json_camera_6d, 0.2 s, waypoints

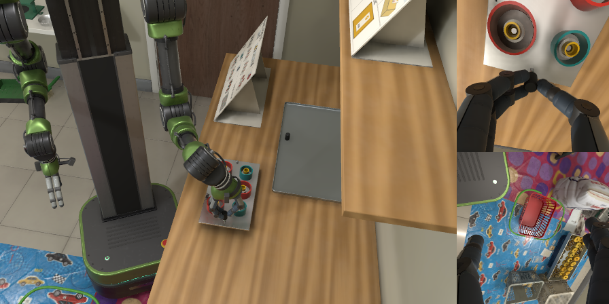R -601 145 1545, 7 89 45, 30 41 -86, 126, tips 0 -75 146, 12 74 147, -12 74 147. L -9 188 1353, -3 70 72, 100 0 4, 8, tips 0 13 145, 12 -13 146, -12 -12 147. Base. Camera 2012, 3 -70 -72
{"right": {"position": [-0.601, 0.145, 1.545], "rotation": [0.951, -0.198, 0.236, 0.299, 0.409, -0.863], "gripper": 0.126, "thumb": [0.000, -0.075, 0.146], "index": [0.012, 0.074, 0.147], "middle": [-0.012, 0.074, 0.147]}, "left": {"position": [-0.009, 0.188, 1.353], "rotation": [-0.025, -0.717, 0.697, 0.999, 0.001, 0.036], "gripper": 0.008, "thumb": [0.000, 0.013, 0.145], "index": [0.012, -0.013, 0.146], "middle": [-0.012, -0.012, 0.147]}, "base": [0.000, 0.000, 0.000]}

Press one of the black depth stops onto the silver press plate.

{"right": {"position": [-0.601, 0.145, 1.545], "rotation": [0.951, -0.198, 0.236, 0.299, 0.408, -0.863], "gripper": 0.126, "thumb": [0.000, -0.075, 0.146], "index": [0.012, 0.074, 0.147], "middle": [-0.012, 0.074, 0.147]}, "left": {"position": [-0.008, 0.191, 1.356], "rotation": [-0.025, -0.715, 0.699, 0.999, 0.002, 0.038], "gripper": 0.000, "thumb": [0.000, 0.008, 0.143], "index": [0.012, -0.009, 0.144], "middle": [-0.012, -0.006, 0.145]}, "base": [0.000, 0.000, 0.000]}
